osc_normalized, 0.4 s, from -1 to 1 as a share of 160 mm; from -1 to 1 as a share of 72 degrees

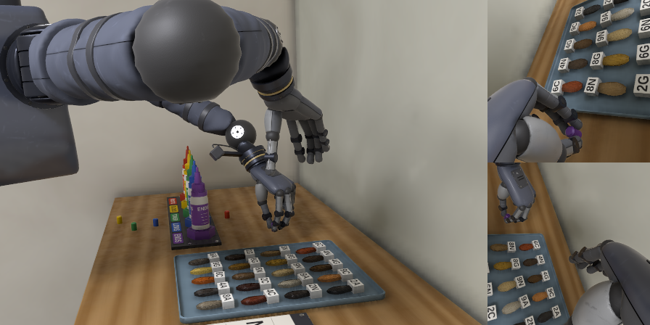R 407 -316 236, 0 0 -100, 96 30 0, 96, tips 15 -12 123, 21 106 124, 4 106 125, -13 107 122, -28 104 102. L 550 -105 48, 0 0 -100, -17 99 0, 5, tips 15 -36 124, 24 -55 126, 7 -57 125, -10 -40 64, -21 -39 58. Base. Camera -173 -949 395, 60 78 -18, 79 -61 -5

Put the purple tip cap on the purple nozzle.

[0.000, 0.000, 0.000, 0.000, 0.000, 0.000, -1.00, 0.000, 0.000, 0.000, 0.000, 0.000, 0.000, 0.000, 0.000, 0.000, 0.000, 0.000, 0.000, 0.000, 0.000, 0.000, -0.174, 0.274, 0.464, 0.000, -0.002, -0.007, 1.00, 0.000, -0.006, 0.000, 0.000, 0.006, -0.001, 0.000, 0.000, 0.000, 0.000, 0.001, -0.018, 0.004, -0.003, -0.016, 0.000, 0.000, 0.000]
